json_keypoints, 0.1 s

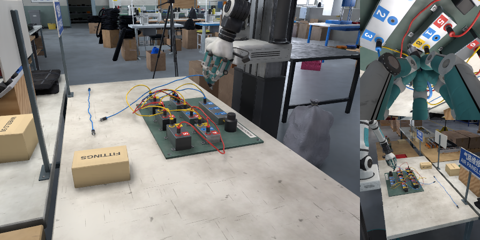R 326 311 173, 28 -16 -95, 91 -26 31, 6, tips 0 -12 147, 12 -4 148, 7 9 147, -6 9 147, -12 -4 148. Base. Camera 778 1241 437, -31 -87 -39, -94 34 0
{"arm": {"points": [293.0, 331.2, 287.1, 314.3, 314.8, 169.4, 338.3, 308.1, 177.6], "thumb": [0.0, -11.8, 147.3], "index": [11.7, -4.0, 147.5], "middle": [6.7, 8.5, 146.6], "ring": [-6.1, 8.8, 146.7], "little": [-11.7, -3.9, 147.6]}, "base": [0.0, 0.0, 0.000]}

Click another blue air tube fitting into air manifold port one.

{"arm": {"points": [278.5, 350.7, 240.8, 303.1, 338.8, 123.6, 320.9, 332.0, 129.7], "thumb": [0.0, -10.6, 146.7], "index": [10.3, -3.1, 146.8], "middle": [-1.9, 6.6, 143.3], "ring": [3.1, 4.5, 141.7], "little": [-10.4, -3.1, 146.9]}, "base": [0.0, 0.1, 0.000]}
